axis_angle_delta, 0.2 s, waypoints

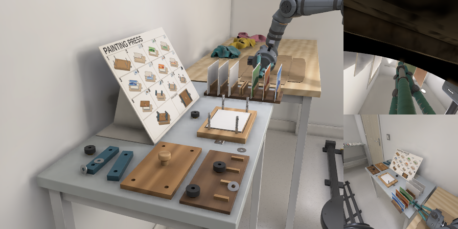R 535 0 63, 2 99 -14, -51 -11 -85, 5. Base. Camera 372 1311 416, 35 -86 -37, -93 -37 -2

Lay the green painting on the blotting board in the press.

position: 0.0 0.0 1.3; rotation: -0.67 0.37 0.65 0.1; gripper: 0.0
base: 0.0 0.0 0.0
